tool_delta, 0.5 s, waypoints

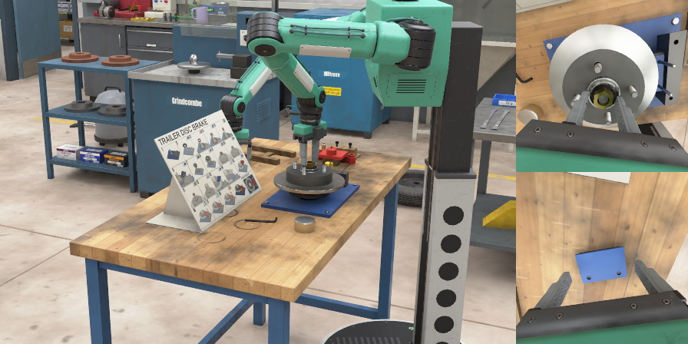R -88 768 2522, -1 100 -1, -100 -1 10, 104. L 167 671 2233, 0 100 -1, 70 1 71, 43. Base. Camera 806, 0 30 95, 100 0 0

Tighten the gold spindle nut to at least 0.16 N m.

R499500500500500500500 L500501500500499370500 B500500500
